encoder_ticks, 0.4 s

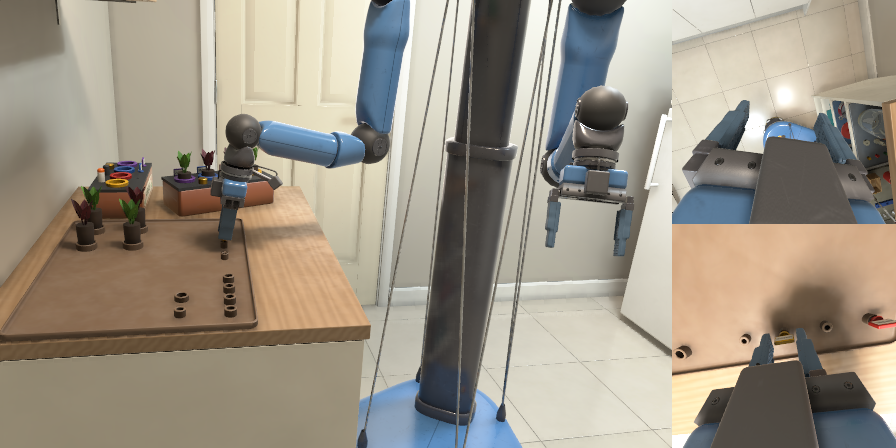R joints 36 -3 107 -4 -94 17, 372 -447 47, 10 -15 -98, -81 -59 1, 35. L joints 10 -10 136 0 -104 0, 410 273 177, 37 7 -93, 17 -99 -1, 94. Torso joints 787. Base. Camera 1378 248 495, -87 -37 -33, -41 91 5
2461,2013,3264,2008,975,2244,35,2157,1933,3598,2043,863,2049,94,787,0,0,2048

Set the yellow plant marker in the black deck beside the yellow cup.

2461,2015,3269,2010,970,2243,23,2157,1933,3598,2043,863,2049,94,787,0,0,2048
